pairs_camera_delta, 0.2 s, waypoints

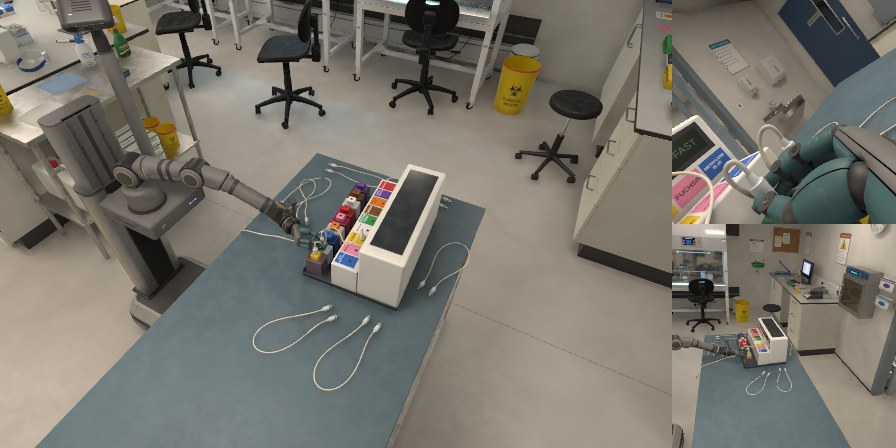R -52 56 1347, 97 20 -14, -24 68 -69, 6, tips 20 32 104, 22 51 106, 9 51 105. Base. Camera 1977, -1 -69 -72

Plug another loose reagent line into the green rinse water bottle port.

position x=+0 y=+16 z=+17 rotation rx=+1.5 ry=-1.5 rz=+1.2 grip=-6 thumb thumb_x=-1 thumb_y=+36 thumb_z=-23 index index_x=-7 index_y=-23 index_z=-11 middle middle_x=-5 middle_y=-20 middle_z=-12 | base forward=+0 left=+0 turn_left=+0.0
